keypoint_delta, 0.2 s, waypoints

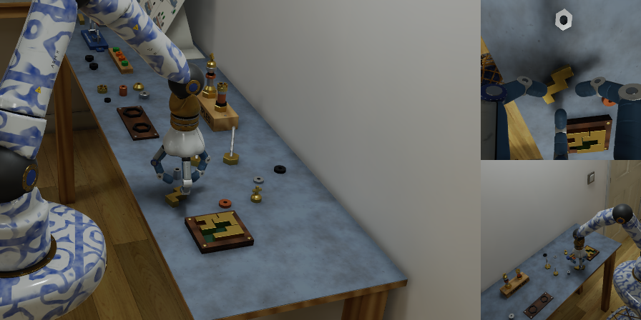R -60 845 1366, 1 100 1, 95 0 -30, 42, tips 0 -29 133, 26 15 133, -25 14 133. Base. Camera 881, 4 49 87, 100 -8 0

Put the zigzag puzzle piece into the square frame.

R499515500511501498491501502t500505500i496497500m505498500 B500500500
